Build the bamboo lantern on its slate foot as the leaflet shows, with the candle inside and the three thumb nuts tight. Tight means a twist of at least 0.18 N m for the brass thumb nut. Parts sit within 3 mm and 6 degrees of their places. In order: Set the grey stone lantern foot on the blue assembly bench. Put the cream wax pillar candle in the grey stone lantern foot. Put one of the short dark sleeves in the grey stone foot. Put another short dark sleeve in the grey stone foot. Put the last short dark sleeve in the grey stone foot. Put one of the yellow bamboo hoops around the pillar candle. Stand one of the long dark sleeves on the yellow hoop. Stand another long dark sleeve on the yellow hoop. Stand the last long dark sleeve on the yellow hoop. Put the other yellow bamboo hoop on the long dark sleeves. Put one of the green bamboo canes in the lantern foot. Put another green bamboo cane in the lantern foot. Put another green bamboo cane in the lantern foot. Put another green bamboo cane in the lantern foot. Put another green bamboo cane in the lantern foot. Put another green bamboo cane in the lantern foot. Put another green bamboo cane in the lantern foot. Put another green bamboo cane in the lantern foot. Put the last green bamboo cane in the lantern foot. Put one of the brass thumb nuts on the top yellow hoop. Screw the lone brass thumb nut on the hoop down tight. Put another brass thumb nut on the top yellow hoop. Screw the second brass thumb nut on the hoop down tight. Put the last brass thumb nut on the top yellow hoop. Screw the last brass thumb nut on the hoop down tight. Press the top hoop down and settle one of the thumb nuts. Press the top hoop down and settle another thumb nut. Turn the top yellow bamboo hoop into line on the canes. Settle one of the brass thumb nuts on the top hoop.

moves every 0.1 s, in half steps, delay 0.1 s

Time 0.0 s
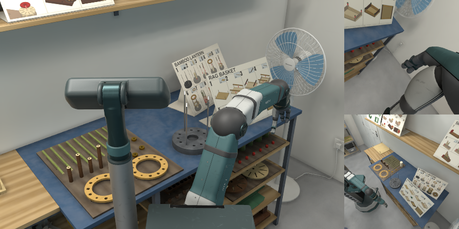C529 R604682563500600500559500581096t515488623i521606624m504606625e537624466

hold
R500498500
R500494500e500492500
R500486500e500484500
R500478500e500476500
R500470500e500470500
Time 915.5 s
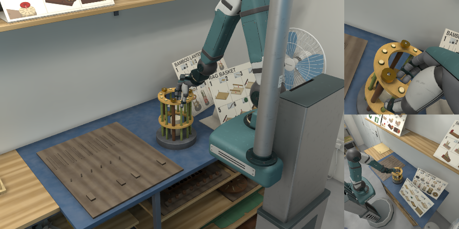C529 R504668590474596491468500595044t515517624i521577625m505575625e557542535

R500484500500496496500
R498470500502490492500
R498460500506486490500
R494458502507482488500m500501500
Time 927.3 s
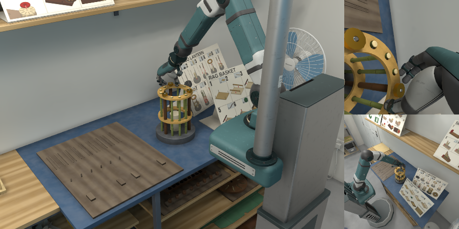C529 R493665630524590536407511535048t515516625i521584626m504575625e546553552

Rt500504500i500501500m500495500
Rt500504500m500495500
Rt499504500m500495500
Rt499504500m500495500
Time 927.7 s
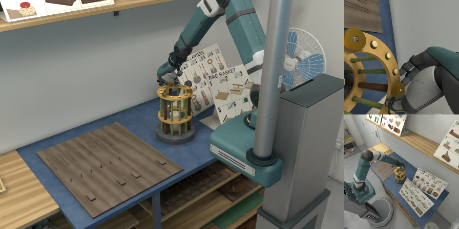C529 R493665630524590536407511535041t516521625i521584626m504569625e546553552

Rt500504500i500501500m500495500
Rt500504500m500500499
Rt500504500
Rt500504500i500501500
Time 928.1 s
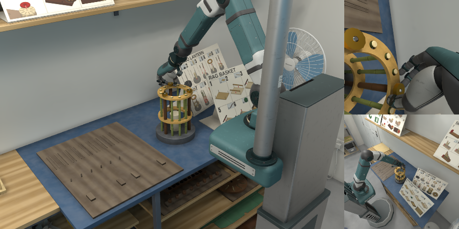C529 R493665630524590536407511535035t515526625i521585626m504566626e546553552

Rt500504500
Rt500504500i500501500
Rt500504500i500501500
Rt500501499i500500499
Rt500506498i500496500m500498500
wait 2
Rt500506499i500498500
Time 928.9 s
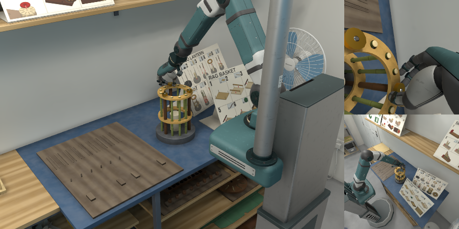C529 R493665630524590536407511535029t515531624i521583626m504566625e546553552

Rt500507498i500497500m500497499
Rt501509498i500496500
Rt501510497m500496499
Rt501512496i500494499
Rt501520493i500488499m500493498
Rt502526489i500484498m500491496
hold
R500502500t502529487i500482497m501490496
Rt502532485i500480496m501489495
R498500500t502533484i500479496m501488495
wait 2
R498500500496504502500
R498500500494510504500
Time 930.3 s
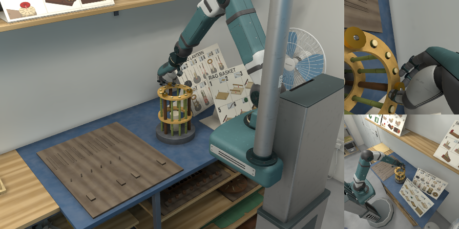C529 R493665630524590536407511536024t517533624i521581625m504565625e546553552

R496500502490516508500
R496500502488520511500
R498500502488522511500
R498502504489524513500
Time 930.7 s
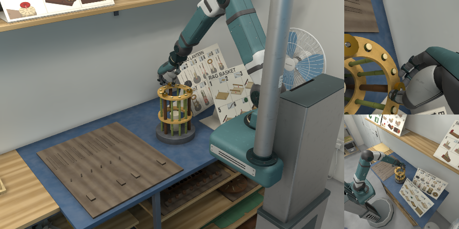C529 R493665630523593528411508545023t517534623i521579625m504565625e546553553

R500502504489526515500t497528486i500483497m500487495
R502504506489524513500t498525487i500483496m500485495
R506504502489524513500t498509497i500487497m500487496
R510502500491524512500i500488497m501487496
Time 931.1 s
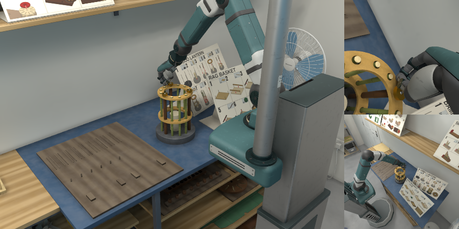C529 R491665630517597517420504559000t519561611i521567623m504560623e546553553

R510502500493522512500t500506498i500487496m501486495
R508504498t500508497i499486496m501485495
Rt500509496m500485495
R510504494498502500500i499485495
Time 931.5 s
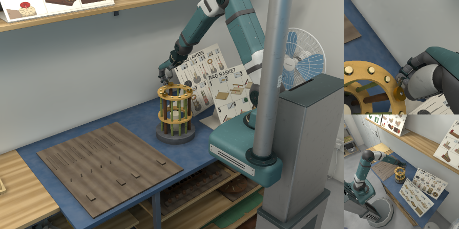C529 R491665631511599510428500570000t519562613i521567624m505559624e546553554

Rt501509495i500484495m500485494
R510506496t500503499i500488497m500487496
Rt499496502i500494499m500490497
R502498498500500500500t498489505i500499500m499493498
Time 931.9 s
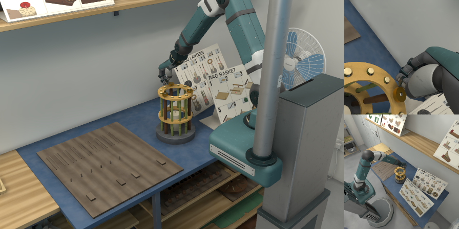C529 R491665631510599510429500570000t518563614i521568624m505558625e547553554

Rt497483507i500504501m499494498
Rt498482507i500507502m500496499
R506502498t499487505i500506501
hold
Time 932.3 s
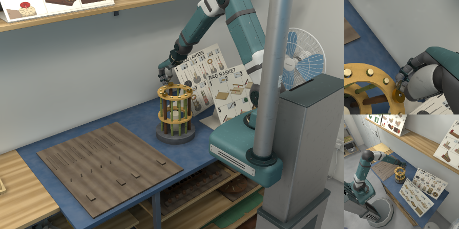C529 R490664631510599511428500570000t517555618i521571626m504558626e547553554

Rt499492504i500499499m500495498
R506504498t500502500i500491498m500492496
R502502502t500506498i500488496m500490495
R498500504t500501500i500493498m500492496
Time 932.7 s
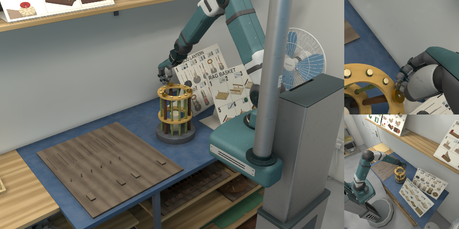C529 R490664631510599510429500570000t517555618i521568625m504558626e546553554

R496494506t499497502i500501500m500494497
R498488504t499494503i500503501m500497499
R500484502t499494503i500504501
Rt499494503
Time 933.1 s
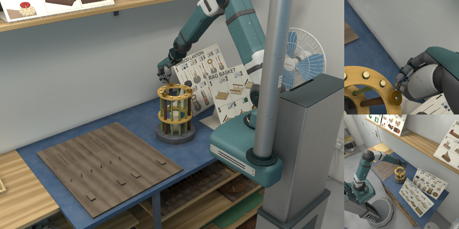C529 R490663632510599510429500570000t517553620i521568624m504553624e546554554

Rt499491504i500500501m500498501
Ri500498501m500498501
Ri500497501
Ri500496500
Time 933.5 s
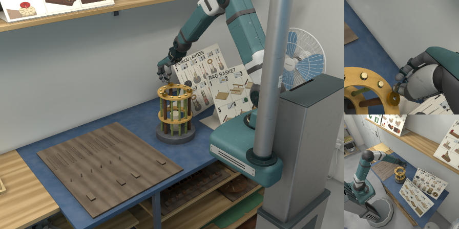C529 R490662632510599510429500570000t516547623i521568625m504551625e547553554

R500498500t499483502i500494500m500510501
R500492500t498480502
R504490498t498475501i500501500m500514500
R508494496t499476499i500511500m500517499
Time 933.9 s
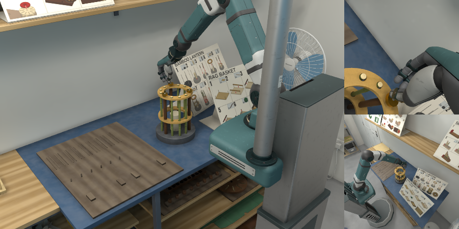C529 R490661632510599510429500570014t515532625i521563626m504559626e547553553

R510498494t500493500i500507500m500509500
R510502494498502500500t501490500i500515500m500516500
R508504496t501490500i500516500m500516500
R506504498
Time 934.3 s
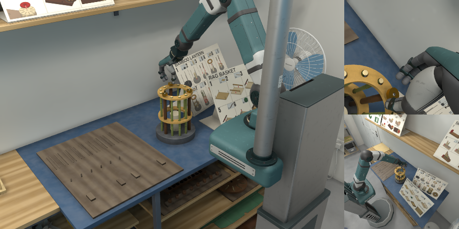C529 R491660631510599509429501571045t515516625i521576626m504576626e548552552

R502504500
R500504500
R500504500
R500504500
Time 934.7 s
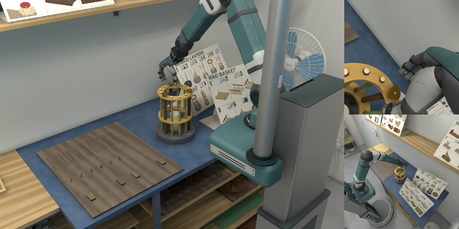C529 R492661631510599509429501571064t515508624i521586626m504587625e548552552

hold
hold
hold
R504504500504488492500t500499500i500501500m500501500
R508508498507476484500
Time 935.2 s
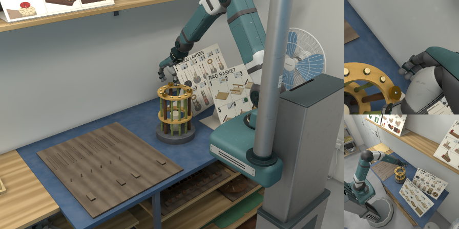C529 R492662631510599509429501571064t515507624i521586626m504587625e548552553

R506510498511470481500
R502510496513466481500
R498508496515464481500
R498508496517466481500
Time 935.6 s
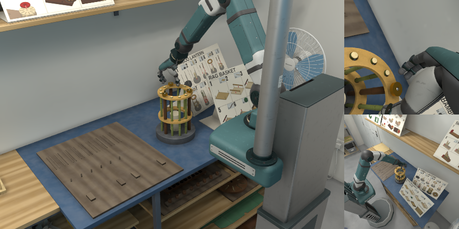C529 R493664631520596520417506555065t515507624i521587626m504587625e547553553

R500506496515470485500
R502506496513474487500
R502504496510484492500
hold
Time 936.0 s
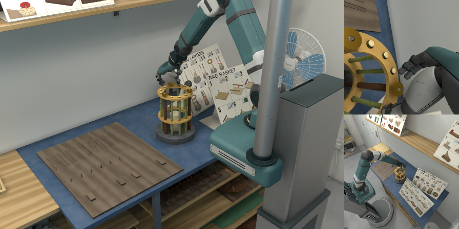C529 R493665631524590536407511536065t515507624i521587626m504587625e546553552

hold
Rt500506500i500496500m500495500
hold
Rt500506500i500496500m500495500
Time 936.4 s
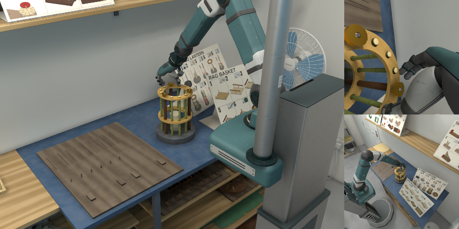C529 R493665630525589538406511534061t516509624i521585626m504585625e546553552

Rt500505500i500496500m500495500
Rt500504500i500495500m500495500
Rt499504500i500501500m500495500
R500500500t499504500i500501500m500495500
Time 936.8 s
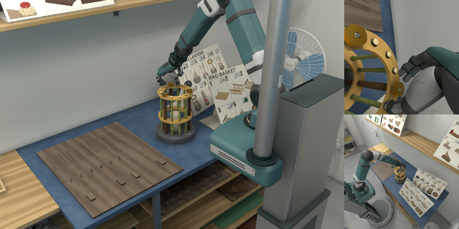C529 R493665630525589538407511534050t516515624i521582626m504579625e546553552

Rm500495500
Rt500504500m500495500
Rm500495500
Rt500503500m500495500
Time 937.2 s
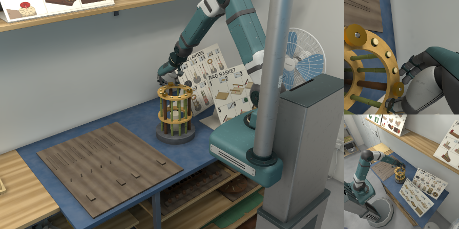C529 R493665630525589538407511534044t515519624i521583626m504573625e546553552

Rt500503500m500495500
Rt500503500m500495500
Rt500503500m500495500
Rt500498500m500495500
